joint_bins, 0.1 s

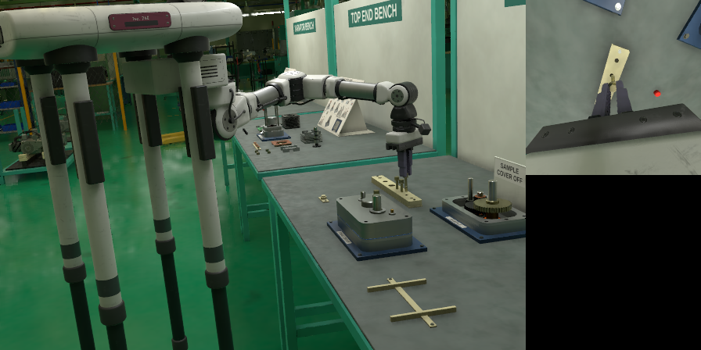R joints -21 98 95 97 82 84 10, 715 -239 912, 0 0 -100, -100 -10 0, 12. Torso joints 636. Base. Camera -461 -1304 1309, 53 82 -23, 83 -56 -9

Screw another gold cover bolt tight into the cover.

130 132 125 134 124 129 107 1 128 128 128 128
